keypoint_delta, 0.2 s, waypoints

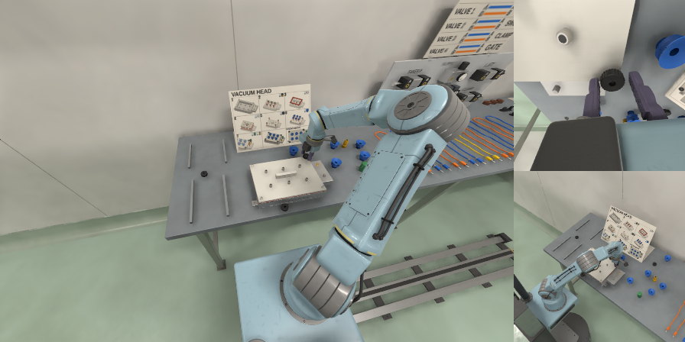R 240 547 568, 0 100 0, -42 0 91, 39. Base. Camera 625, 0 75 66, 100 0 0

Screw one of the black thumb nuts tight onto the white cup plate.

R500500503496500518504500482 B500500500
